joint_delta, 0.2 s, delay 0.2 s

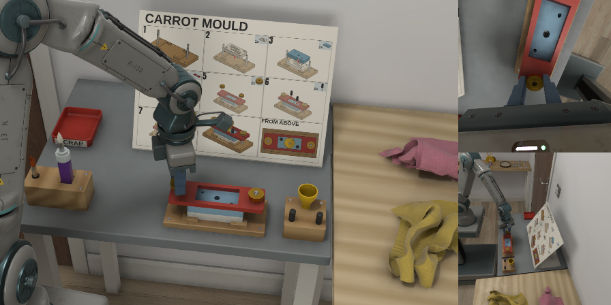R joints -1 19 -34 123 17 42 -159, 414 -191 85, 0 0 -100, -91 -42 -1, 29. Torso joints 445. Base. Camera -459 -434 982, 73 12 -67, 19 -98 3

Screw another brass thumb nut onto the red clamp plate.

R506508506503508490494472 B500500500
